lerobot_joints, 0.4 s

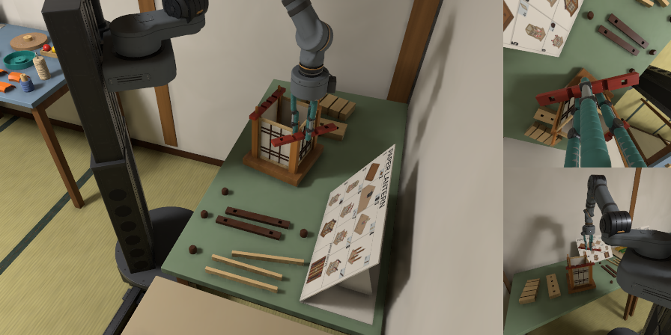R joints -13 59 48 93 -12 44 -7, 497 -266 260, 0 -1 -100, -77 -63 0, 35. Torso joints 915. Base. Camera 115 -1142 999, 18 70 -69, 97 -24 0
{"j1.pos": -12.5, "j2.pos": 59.0, "j3.pos": 48.4, "j4.pos": 93.3, "j5.pos": -11.5, "j6.pos": 43.9, "j7.pos": -7.0, "grip.pos": 28, "t1.pos": 914.9, "forward.pos": 0.0, "left.pos": 0.0, "turn_left.pos": 0.0}

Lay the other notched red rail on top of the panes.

{"j1.pos": -16.5, "j2.pos": 51.3, "j3.pos": 40.2, "j4.pos": 97.0, "j5.pos": -12.8, "j6.pos": 49.6, "j7.pos": -23.7, "grip.pos": 1, "t1.pos": 914.8, "forward.pos": 0.0, "left.pos": -0.1, "turn_left.pos": 0.0}
